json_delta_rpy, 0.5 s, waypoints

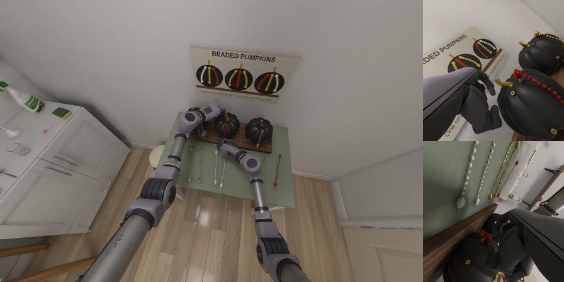R 626 -80 919, 98 1 -22, -5 99 -16, 11, tips 16 29 108, 23 65 109, 5 44 74, -11 40 66, -27 38 59. L 743 -34 981, 49 -27 -83, -43 75 -50, 11, tips 15 -28 108, 22 -65 110, 5 -43 74, -11 -40 66, -27 -38 59. Base. Head 0 60. Camera 227 0 1592, 50 0 -87, 0 -100 0

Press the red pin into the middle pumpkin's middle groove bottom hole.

{"right": {"position": {"x": -0.2, "y": -5.2, "z": -1.7}, "rotation": {"roll": 4.0, "pitch": 10.9, "yaw": -12.9}, "grip": 0.12, "thumb": {"thumb_x": -0.1, "thumb_y": 0.1, "thumb_z": 0.0}, "index": {"index_x": -0.1, "index_y": -0.1, "index_z": 0.0}, "middle": {"middle_x": 0.0, "middle_y": 0.0, "middle_z": 0.1}, "ring": {"ring_x": -0.2, "ring_y": 0.2, "ring_z": -0.2}, "little": {"little_x": -0.4, "little_y": 0.4, "little_z": 0.4}}, "left": {"position": {"x": 6.1, "y": 1.1, "z": -10.2}, "rotation": {"roll": 2.7, "pitch": -2.7, "yaw": -0.2}, "grip": 0.12, "thumb": {"thumb_x": -0.2, "thumb_y": 0.2, "thumb_z": 0.2}, "index": {"index_x": -0.1, "index_y": 0.1, "index_z": -0.1}, "middle": {"middle_x": 0.0, "middle_y": 0.0, "middle_z": 0.1}, "ring": {"ring_x": -0.3, "ring_y": -0.4, "ring_z": -0.2}, "little": {"little_x": 0.5, "little_y": 0.2, "little_z": -0.5}}}
